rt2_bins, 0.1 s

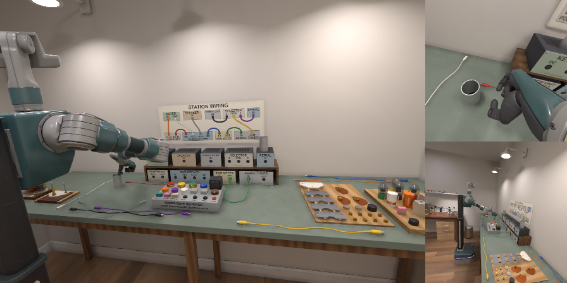R 593 121 101, 8 44 -90, 99 -15 1, 12, tips 18 28 106, 17 66 108, 6 43 74, -10 40 66, -21 39 60. Base. Camera -454 -697 529, 95 21 -21, 21 -98 -6

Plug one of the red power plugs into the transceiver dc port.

0 138 129 123 128 128 128 223 128 128 128 128 128 128 128 128 128 128 128 128 128 128 128 128 128 128
